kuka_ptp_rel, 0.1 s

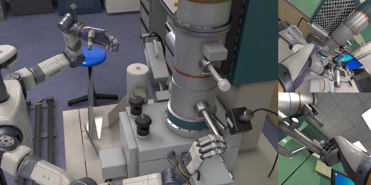R joints 70 35 -31 40 38 36 8, 817 -481 407, 97 -8 22, -22 0 97, 23, tips 15 30 124, 22 68 125, 5 67 125, -12 61 122, -28 63 109. L joints 94 30 -31 108 70 -81 114, 496 32 545, 15 -96 -23, -98 -17 7, 96, tips 15 12 123, 21 -106 124, 4 -106 125, -13 -107 122, -28 -104 102. Torso joints 511. Camera 374 -1211 1204, 17 79 -58, 98 -21 0

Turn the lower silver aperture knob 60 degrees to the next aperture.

R: GRIP(7.8)
